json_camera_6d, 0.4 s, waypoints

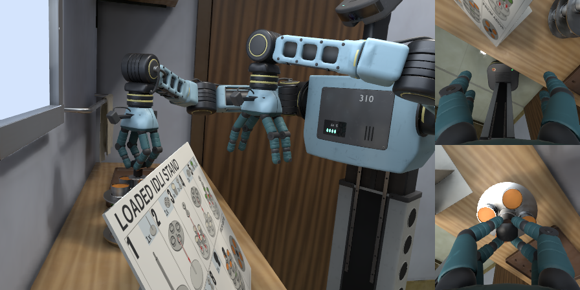R -188 43 861, -6 98 17, -84 -14 52, 12, tips 19 -14 129, 19 14 130, -19 12 130, -19 -13 129. L 89 13 793, -7 98 17, -67 -17 72, 112, tips 19 66 131, 19 -66 131, -19 -66 131, -19 66 131. Base. Camera 386, 7 -98 -17
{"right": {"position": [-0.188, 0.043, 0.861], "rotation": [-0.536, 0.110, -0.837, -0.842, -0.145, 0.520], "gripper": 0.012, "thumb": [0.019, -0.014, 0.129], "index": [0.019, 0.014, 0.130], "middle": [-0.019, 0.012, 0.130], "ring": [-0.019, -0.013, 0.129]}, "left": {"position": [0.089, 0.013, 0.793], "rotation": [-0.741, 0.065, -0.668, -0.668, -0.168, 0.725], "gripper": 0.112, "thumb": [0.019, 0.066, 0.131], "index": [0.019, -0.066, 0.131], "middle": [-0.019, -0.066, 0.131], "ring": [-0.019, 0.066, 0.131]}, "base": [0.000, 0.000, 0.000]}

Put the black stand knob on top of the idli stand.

{"right": {"position": [-0.188, 0.045, 0.861], "rotation": [-0.998, -0.059, -0.031, -0.021, -0.173, 0.985], "gripper": 0.000, "thumb": [0.018, -0.005, 0.126], "index": [0.020, -0.003, 0.123], "middle": [-0.017, 0.000, 0.125], "ring": [-0.018, 0.002, 0.123]}, "left": {"position": [0.088, 0.013, 0.793], "rotation": [-0.741, 0.066, -0.668, -0.668, -0.169, 0.725], "gripper": 0.112, "thumb": [0.019, 0.066, 0.131], "index": [0.019, -0.066, 0.131], "middle": [-0.019, -0.066, 0.131], "ring": [-0.019, 0.066, 0.131]}, "base": [0.000, 0.000, 0.000]}
